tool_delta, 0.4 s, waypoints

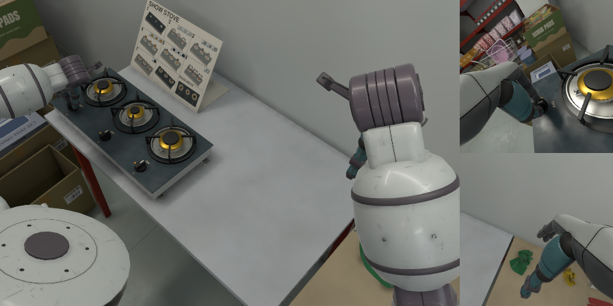R 286 601 486, 0 100 0, 77 0 63, 119, tips 21 -14 152, 30 130 154, 6 130 155. L -573 1071 1088, -3 100 2, 82 4 -57, 4, tips 21 -40 153, 24 -74 155, 8 -55 79. Base. Camera 1183, 1 78 62, 100 -1 0

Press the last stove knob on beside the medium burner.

R500500500t500500500i500500500 L500500514500500500496t501485495i502515494m500500500 B500500500
